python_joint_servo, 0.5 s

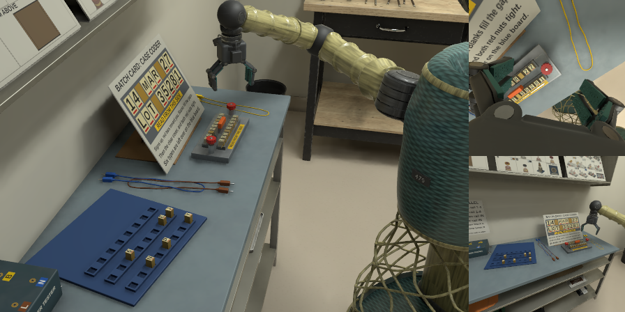R joints 104 107 101 122 100 113 117, 389 -643 141, 0 0 -100, -98 19 0, 111. Torso joints 453. Base. Camera 1295 830 939, -45 -72 -52, -85 53 1
arm.servo_j([1.813, 1.860, 1.770, 2.121, 1.742, 1.976, 2.050])
arm.gripper.move(0.111)
torso.move(0.453)
base.move(0.000, 0.000, 0.000)

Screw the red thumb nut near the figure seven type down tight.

arm.servo_j([1.732, 1.832, 1.902, 2.093, 1.787, 2.017, 2.062])
